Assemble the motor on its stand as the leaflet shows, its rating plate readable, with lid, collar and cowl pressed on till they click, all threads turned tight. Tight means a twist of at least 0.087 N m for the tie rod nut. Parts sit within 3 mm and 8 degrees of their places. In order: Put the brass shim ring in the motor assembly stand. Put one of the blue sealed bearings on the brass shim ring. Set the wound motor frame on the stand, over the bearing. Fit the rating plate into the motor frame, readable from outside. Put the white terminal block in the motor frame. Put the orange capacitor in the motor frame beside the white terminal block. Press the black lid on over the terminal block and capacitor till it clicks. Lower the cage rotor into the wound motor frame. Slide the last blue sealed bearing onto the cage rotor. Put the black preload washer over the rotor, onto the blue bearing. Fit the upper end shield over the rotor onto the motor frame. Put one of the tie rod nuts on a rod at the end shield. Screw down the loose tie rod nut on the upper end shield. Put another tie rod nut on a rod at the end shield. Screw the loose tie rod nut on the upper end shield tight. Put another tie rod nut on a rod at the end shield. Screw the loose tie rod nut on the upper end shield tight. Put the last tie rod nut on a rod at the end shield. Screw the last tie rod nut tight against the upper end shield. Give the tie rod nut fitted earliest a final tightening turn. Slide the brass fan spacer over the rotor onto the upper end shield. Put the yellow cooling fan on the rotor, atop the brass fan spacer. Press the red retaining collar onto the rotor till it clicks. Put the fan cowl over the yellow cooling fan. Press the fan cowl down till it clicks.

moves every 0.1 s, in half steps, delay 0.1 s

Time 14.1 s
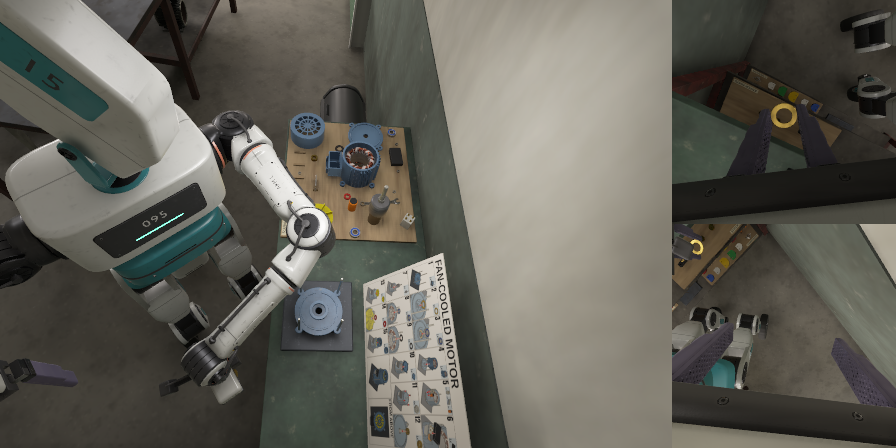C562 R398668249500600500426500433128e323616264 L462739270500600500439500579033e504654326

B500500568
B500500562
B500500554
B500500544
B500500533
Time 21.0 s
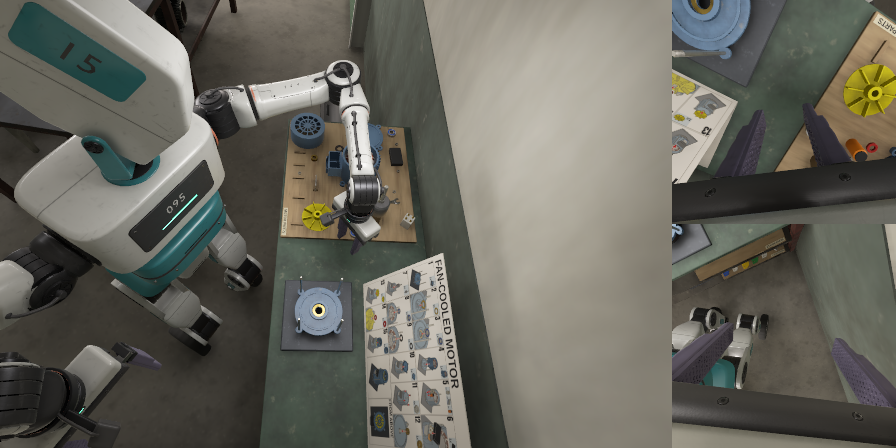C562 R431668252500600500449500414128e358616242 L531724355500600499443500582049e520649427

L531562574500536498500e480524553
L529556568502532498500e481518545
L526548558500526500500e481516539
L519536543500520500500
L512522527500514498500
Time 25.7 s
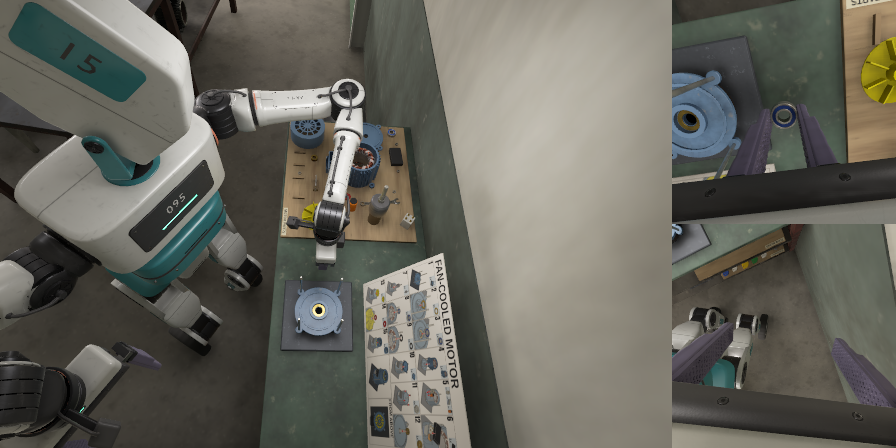C562 R431668252500600500449500414128e358616243 L514735344500600501502499600033e523654414

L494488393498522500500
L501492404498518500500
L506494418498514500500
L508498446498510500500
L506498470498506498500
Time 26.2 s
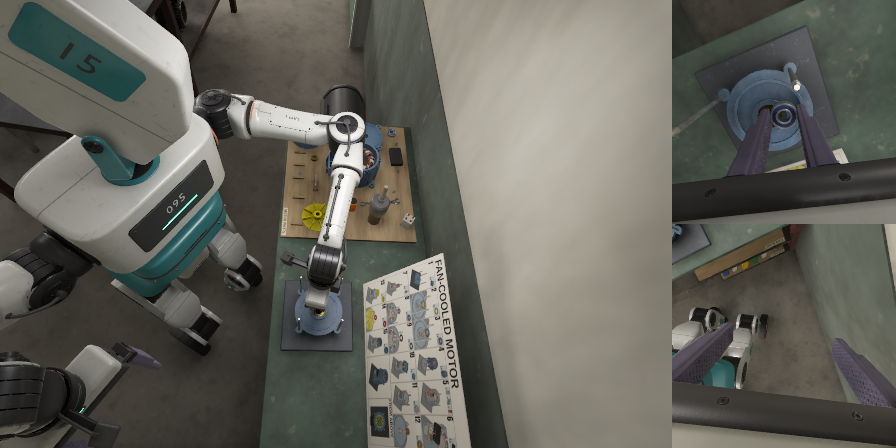C562 R431668252500600500449500414128e358616242 L512732314499600501523500597033e522654387

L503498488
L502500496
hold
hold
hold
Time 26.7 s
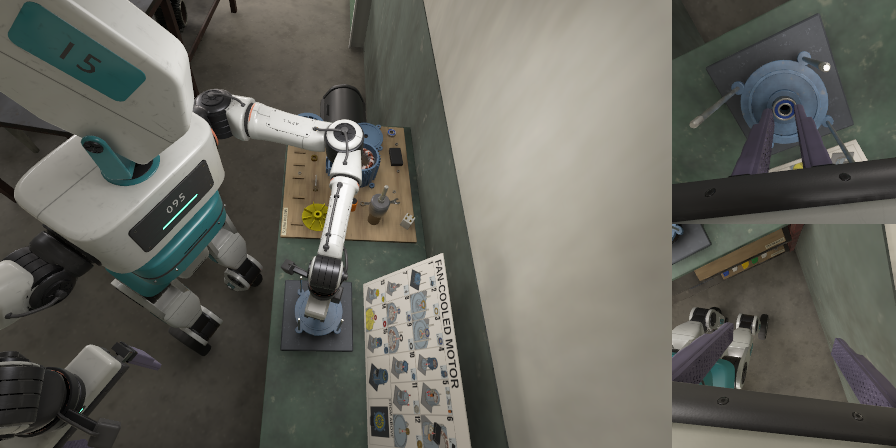C562 R431668252500600500449500414128e358616242 L512732310500600500526500597027e521654384

L500500502
hold
L500500500500500500491
L500504500
L500512500
L500518500
L500522500
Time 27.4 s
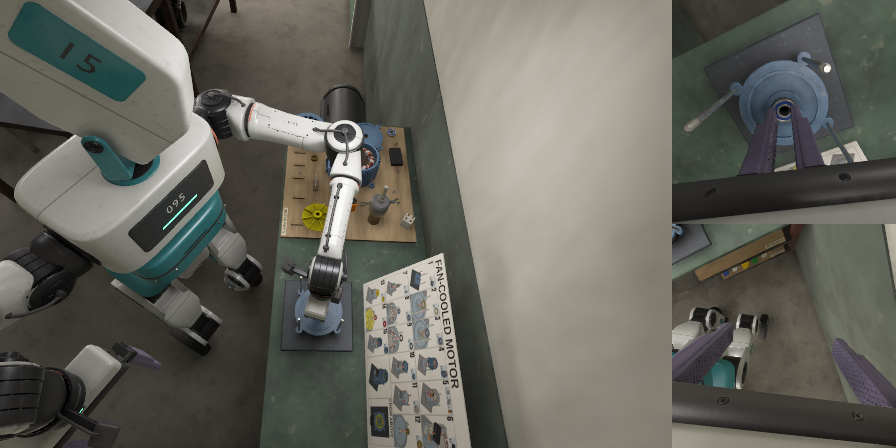C562 R431668252500600500449500414128e358616242 L512734310500600500526500597018e521655384

L500520500
L500516500
L500512500
L500512500
L502518500
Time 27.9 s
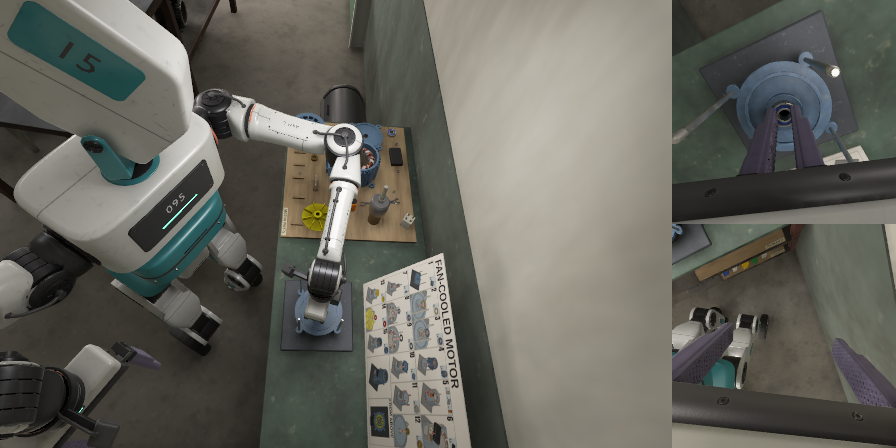C562 R430668252500600500449500414128e358616242 L512737310500600499526500597018e521657384

L502520502
L502520502502500500500
L502526502
L502528502
L502530502
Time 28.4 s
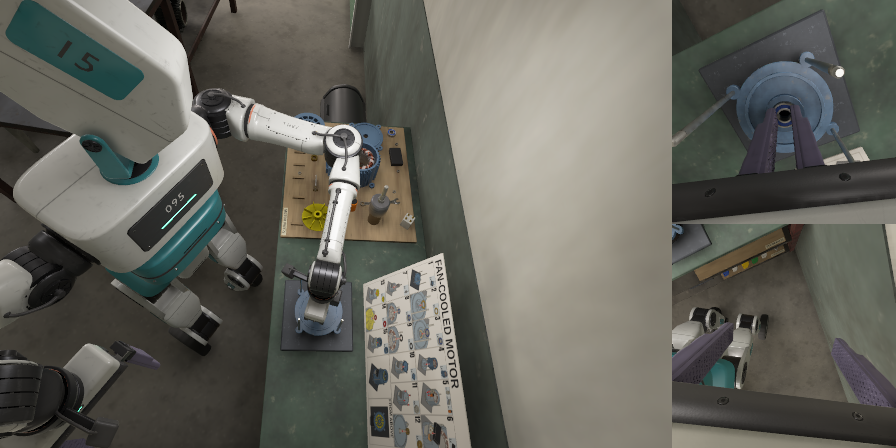C562 R430668252500600500449500414128e358616242 L512738310500600500526500597018e521658383

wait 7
L500516502
L500500500
L500488500
L500476504
L499466516500494500500
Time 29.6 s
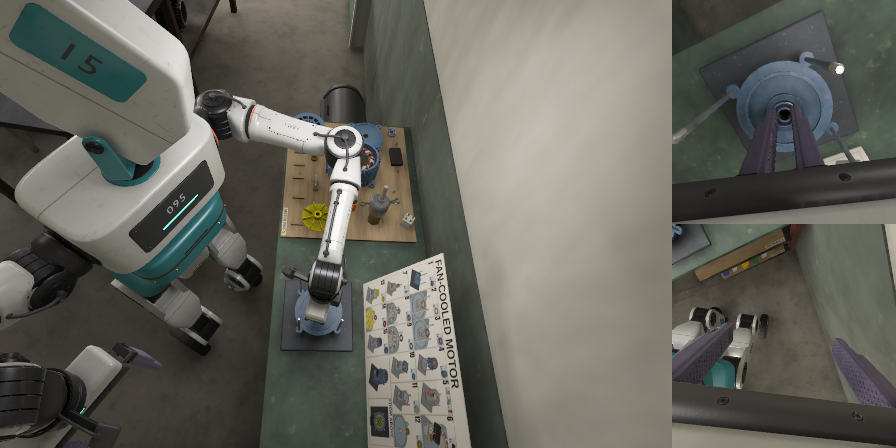C562 R431668252500600500449500414128e358616242 L512737310500600500526500597018e521658383

L500460532500488500500e506470531
L500466554500480500500
L501476572500472500512
L504484585500468500500
L505490591500464500533
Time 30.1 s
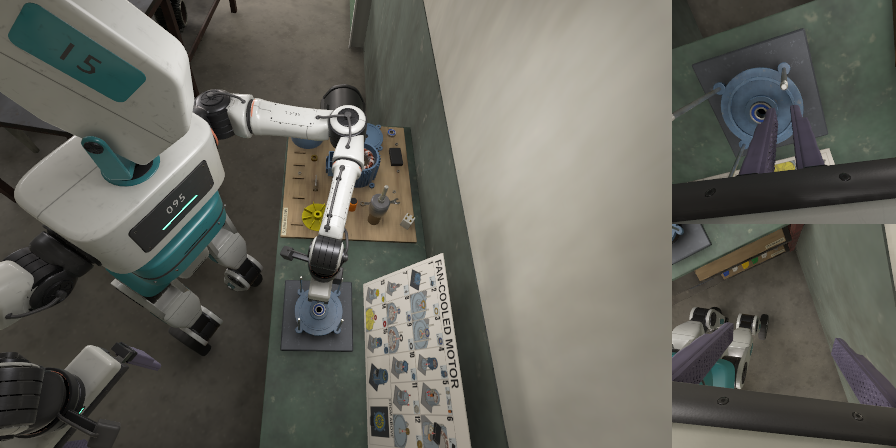C562 R430668252500600500449500414128e358616242 L512728321500600500511500599018e523652395

L507496593502464502500e497492592
L511496593502464502500
L513494591502464500500
L513494591502464500500
L518494590502464500500
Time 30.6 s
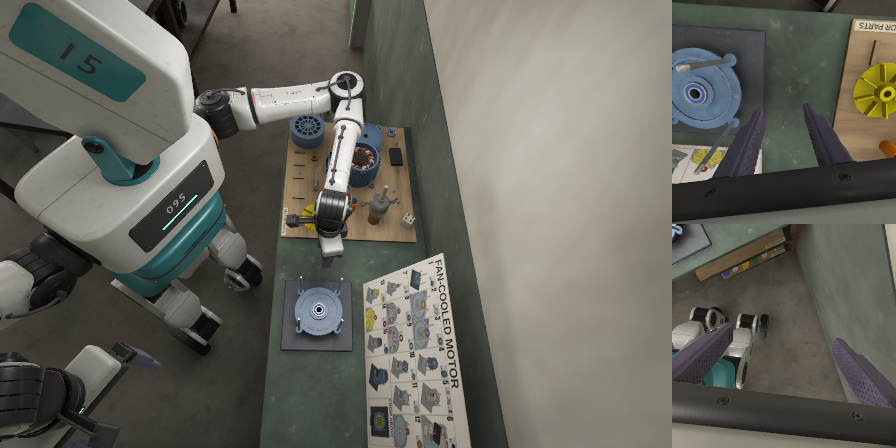C562 R431668252500600500449500414128e358616242 L515726347500600499476501597051e521651422

L522494590502464500500
L522494588502466502500
L524494586502466502500e458504577
L528494584500464500500
L530494584500464498500
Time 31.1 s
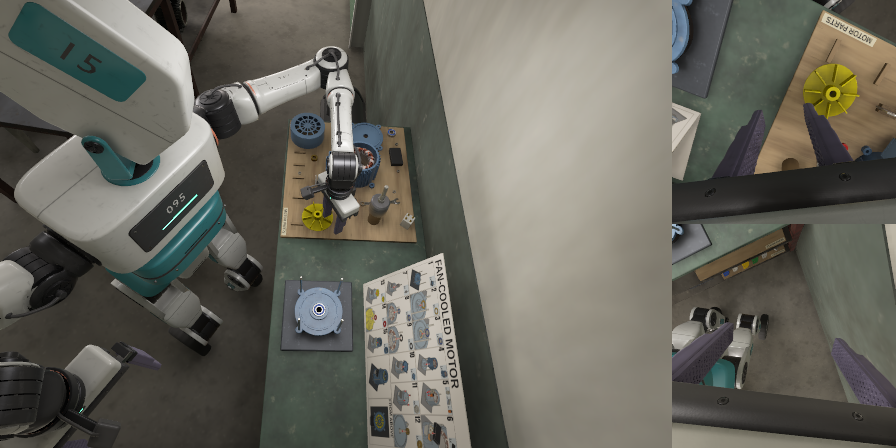C562 R431668252500600500449500414128e358616242 L521724371500600500445500583051e511653446

L532494585502464500500
L536494583502464500500
L538494583502464500500
L538494583502464500500
L540494581502464500500
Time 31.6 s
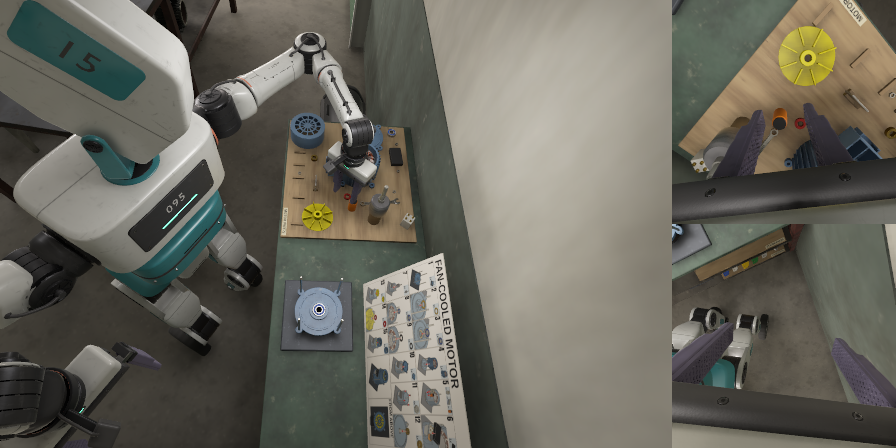C562 R431668252500600500449500414128e358616242 L530722395500600499419500559051e497657463

L544496579502466500500
L548496580502466500500
L550496578500464498500
L551498576500464498500
L553500574502466500500
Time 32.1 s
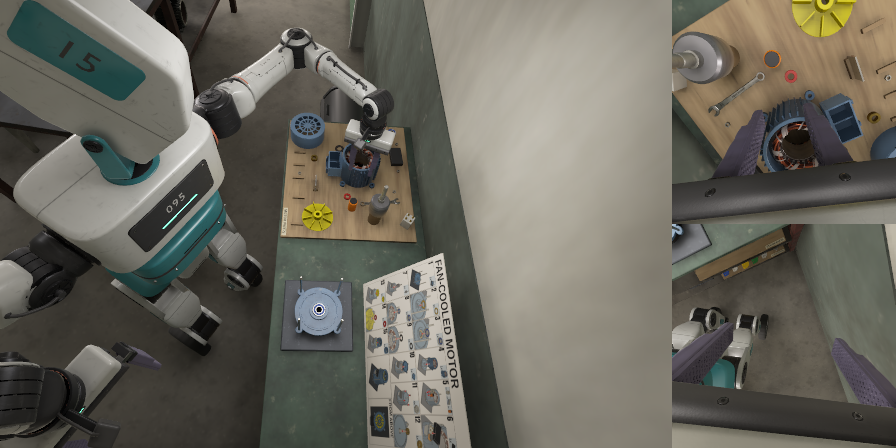C562 R431668252500600500449500414128e358616242 L541721415500600500405500531051e489659469

L549500566502470500500
L540500553502474498500
L527500536500482498500
L517500519500490498500
L507500509
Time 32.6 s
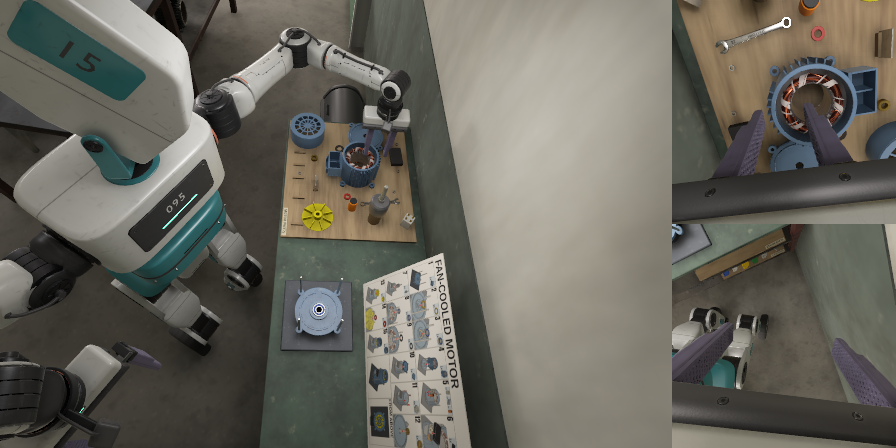C562 R431668252500600500449500414128e358616242 L554721434500600499400500501051e488659469

hold
L500500500
hold
hold
L500512500
L500526500
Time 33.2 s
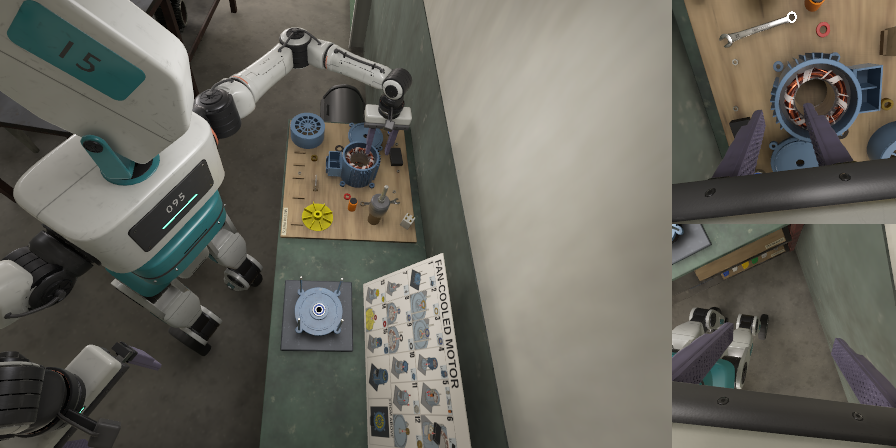C562 R431668252500600500449500414128e358616242 L555721435500600500400500500051e489659469

L500550500
L500572500
L500578500
L500572500500500500500
L500552500
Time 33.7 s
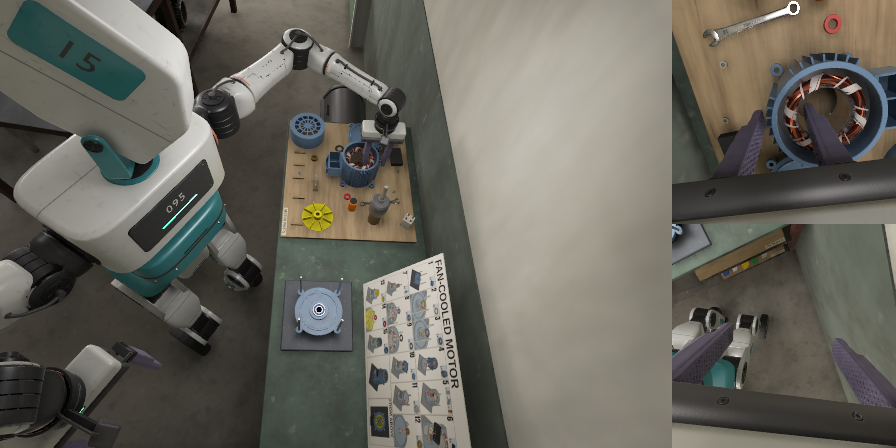C562 R431668252500600500449500414128e358616242 L555738435500600500400500500051e489660469

L500528500
L500510500
L500502500
hold
hold
L500500500500500500474
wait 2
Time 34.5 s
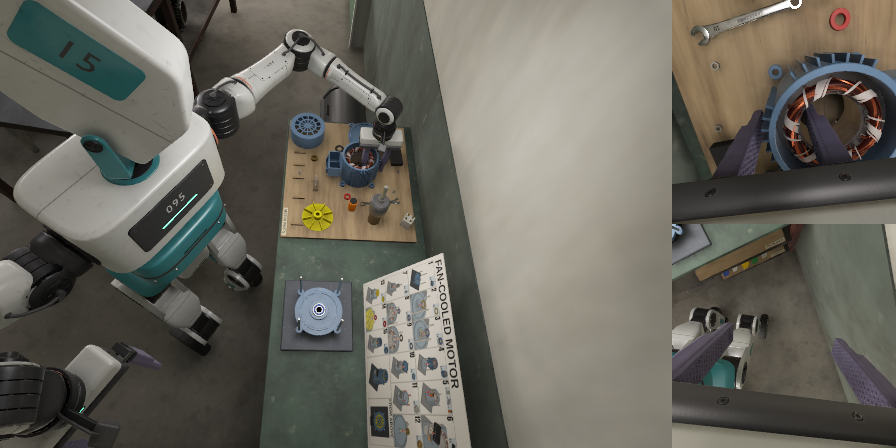C562 R431668252500600500449500414128e358616242 L555744435500600500400500500051e490660468

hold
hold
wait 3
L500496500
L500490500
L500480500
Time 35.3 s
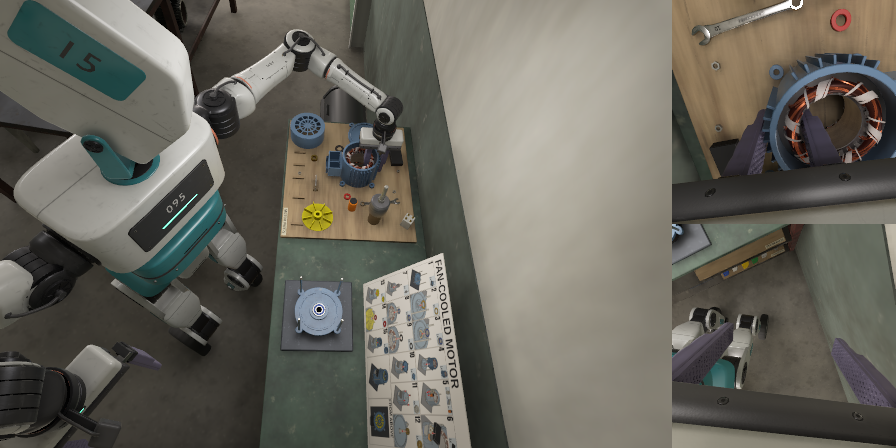C562 R431668252500600500449500414128e358616242 L555744435500600500400500499039e490660468

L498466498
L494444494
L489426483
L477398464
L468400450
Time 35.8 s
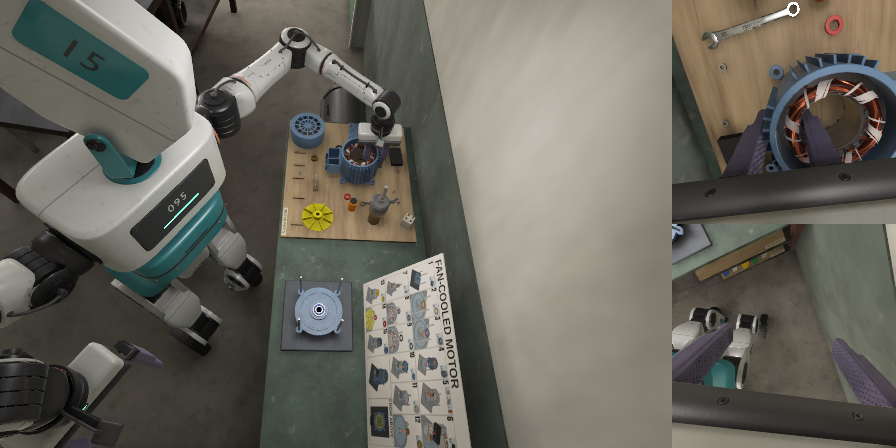C562 R431668252500600500449500414128e358616242 L554736433504600500400504500039e487660471

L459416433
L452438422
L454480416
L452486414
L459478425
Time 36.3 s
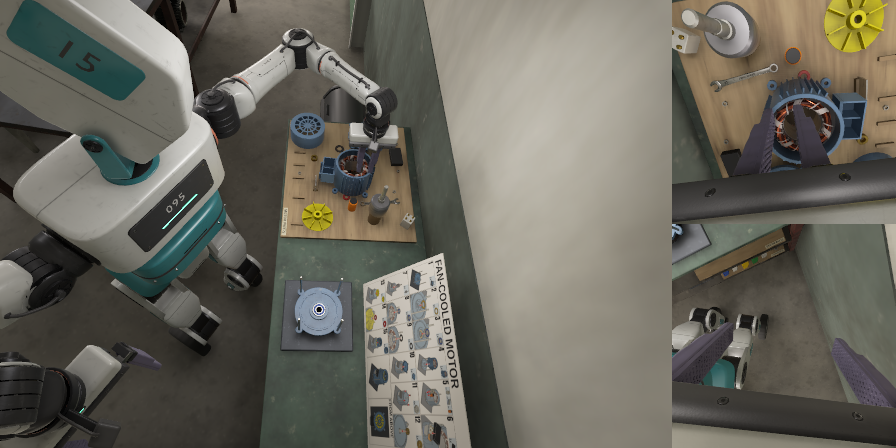C562 R431668252500600500449500414128e358616242 L543719413501600500400501500025e490659468

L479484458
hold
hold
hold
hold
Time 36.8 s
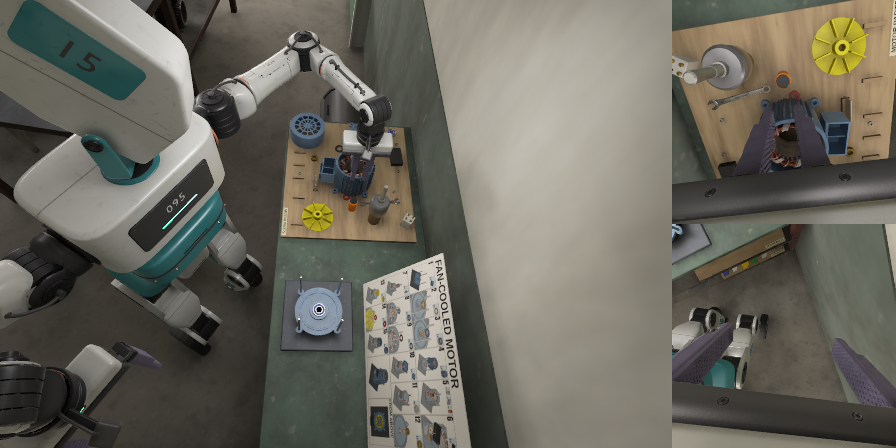C562 R431668252500600500449500414128e358616242 L539716405500600500400500500025e494658465

L505502508500502500526
L513502519498502500500
L523506540496506500500
L534510557496508500500
L537512565496510500500
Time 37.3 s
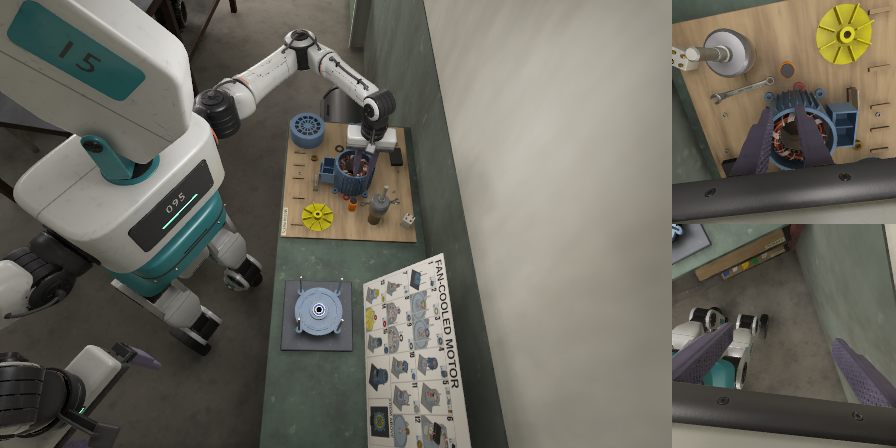C562 R431668252500600500449500414128e358616242 L541717410500600499400500502029e492659467

L538512561496510500500
L527510544496506500500
L516506527498504500500
L507504513
hold
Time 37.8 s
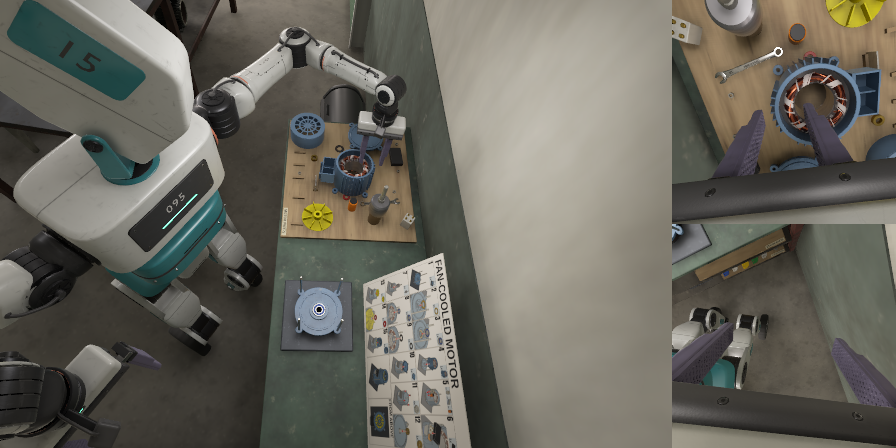C562 R431668252500600500449500414128e358616242 L550720424499600495400500510051e488659469

hold
hold
L500510500
L500526500
L500550500
L500572500
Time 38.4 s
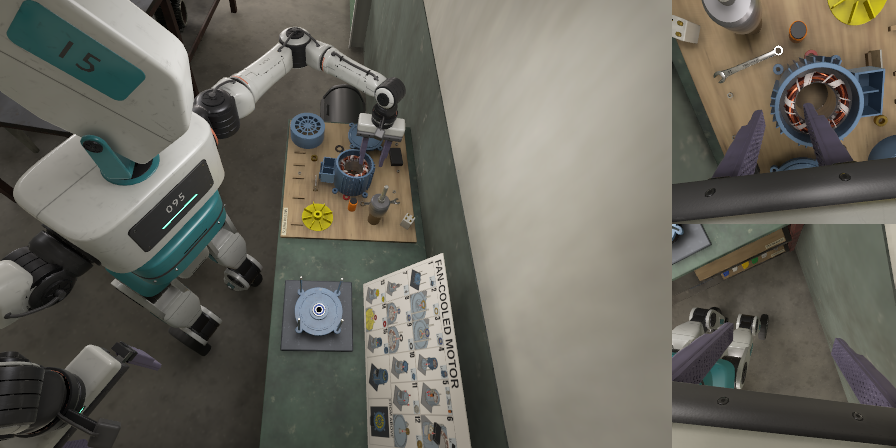C562 R430668252500600500449500414128e358616242 L550723424499600495400500510051e488659470

L500580500
L500572498
L500550500
L500528500
L500510500
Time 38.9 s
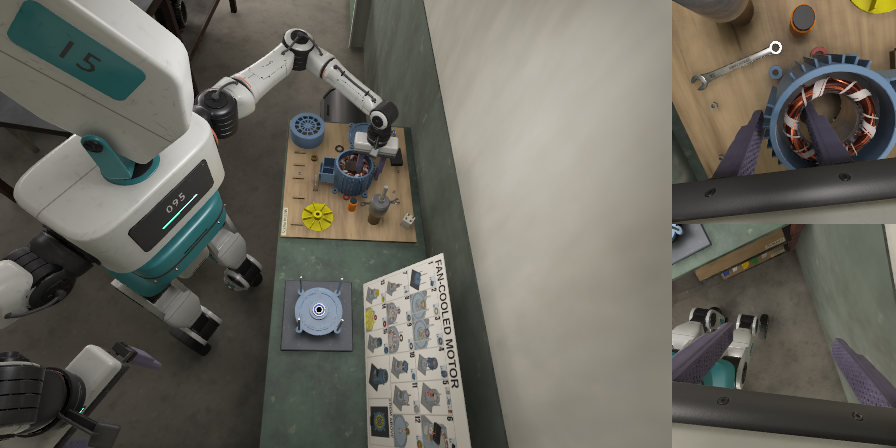C562 R431668252500600500449500414128e358616242 L550741424499600495400500510051e489660469

L500502500
hold
hold
hold
L500500500500500500474
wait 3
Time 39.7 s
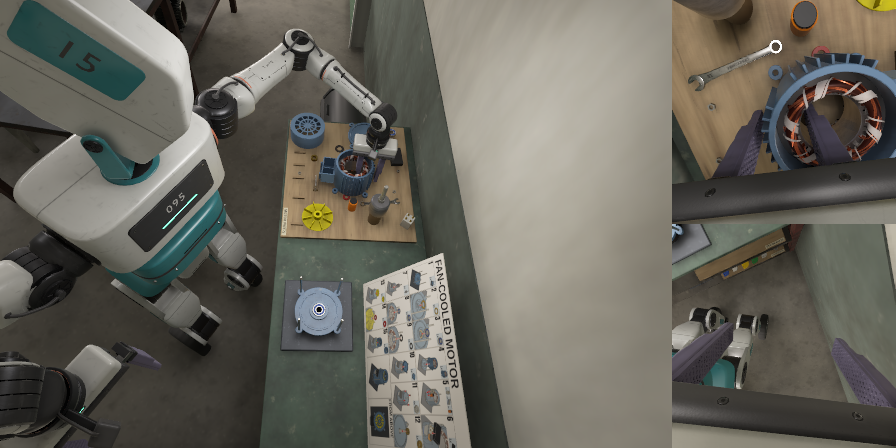C562 R431668252500600500449500414128e358616242 L550743424500600495400500510049e489660469

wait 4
L500496500
L500492500
L500484500
L500474500502500500500
L500460500504500500500
